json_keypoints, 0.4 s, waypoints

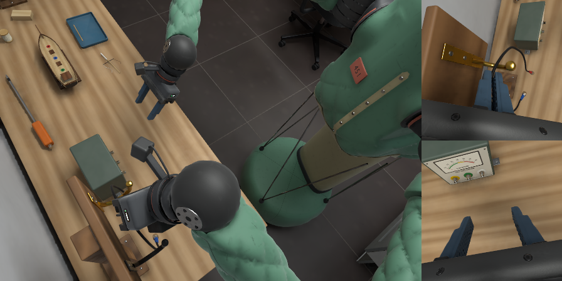R 752 -138 161, 54 21 -82, 37 -93 0, 59. L 825 197 389, 57 -25 -78, -81 -29 -50, 4. Camera 764 326 897, -22 -39 -90, -96 26 12
{"right": {"points": [687.6, -162.9, 258.7, 737.8, -100.9, 160.8, 766.6, -174.3, 160.8]}, "left": {"points": [756.6, 227.4, 482.2, 815.7, 193.6, 382.7, 835.1, 200.6, 394.7]}}

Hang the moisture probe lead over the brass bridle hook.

{"right": {"points": [687.8, -162.9, 258.0, 738.0, -100.9, 160.1, 766.8, -174.3, 160.1]}, "left": {"points": [757.2, 227.8, 478.4, 817.2, 194.3, 379.5, 833.5, 200.4, 389.4]}}
